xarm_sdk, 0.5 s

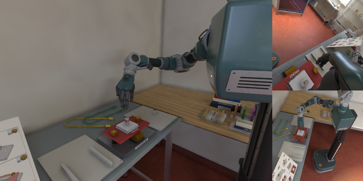R 429 -144 196, 0 -1 -100, 1 100 -1, 70, tips 15 4 125, 24 90 126, 6 89 126, -10 40 65, -22 39 59. Base. Camera 185 488 477, 29 -91 -31, -95 -30 -1
arm.set_servo_cartesian([428.9, -144.0, 196.4, -179.6, 0.3, 179.2])
arm.set_gripper_position(619)
arm.move_thumb(14.9, 4.5, 124.6)
arm.move_index(23.6, 89.8, 125.7)
arm.move_middle(6.2, 89.1, 125.5)
arm.move_ring(-9.8, 40.0, 65.2)
arm.move_little(-21.5, 38.8, 59.4)
base.move(0.0, 0.0, 0.0)

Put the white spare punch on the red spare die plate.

arm.set_servo_cartesian([425.0, -142.0, 206.3, -179.7, 0.1, 179.2])
arm.set_gripper_position(621)
arm.move_thumb(15.0, 4.8, 124.8)
arm.move_index(23.5, 90.4, 125.6)
arm.move_middle(6.2, 89.3, 125.5)
arm.move_ring(-9.9, 40.4, 66.3)
arm.move_little(-21.3, 38.8, 59.6)
